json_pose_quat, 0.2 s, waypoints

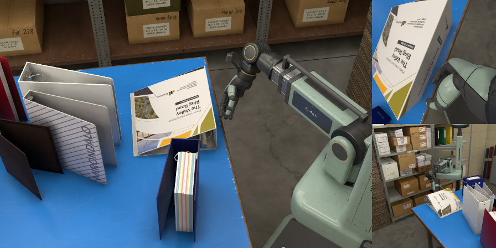R 496 6 957, -24 82 -52, 52 -34 -78, 37, tips 15 22 124, 22 75 126, 4 72 125, -12 72 122. Camera -166 1087 2357, 40 -52 -75, -80 -60 -1
{"arm": {"position": [0.496, 0.006, 0.957], "rotation": [0.488, -0.819, -0.301, -0.030], "gripper": 0.037, "thumb": [0.015, 0.022, 0.124], "index": [0.022, 0.075, 0.126], "middle": [0.004, 0.072, 0.125], "ring": [-0.012, 0.072, 0.122]}}

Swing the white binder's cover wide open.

{"arm": {"position": [0.528, -0.053, 0.971], "rotation": [0.499, -0.812, -0.301, -0.016], "gripper": 0.036, "index": [0.022, 0.072, 0.126], "middle": [0.004, 0.071, 0.125], "ring": [-0.012, 0.073, 0.122]}}
